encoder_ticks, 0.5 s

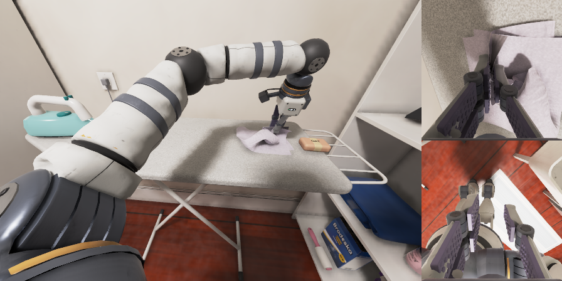R joints 169 30 86 92 -37 -111 71, 277 -114 1125, 0 1 -100, 0 -100 -1, 30. L joints 137 31 72 72 -88 -88 -13, 572 256 930, 27 23 -93, -72 -60 -35, 2. Torso joints 385. Camera 117 68 1165, 53 64 -55, 77 -64 0
3971,2385,3032,3095,1633,789,2860,30,3607,2401,2866,2863,1045,1042,1900,2,385

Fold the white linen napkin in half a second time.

3974,2384,3033,3092,1634,786,2860,30,3659,2409,2903,2954,1076,980,1952,0,384
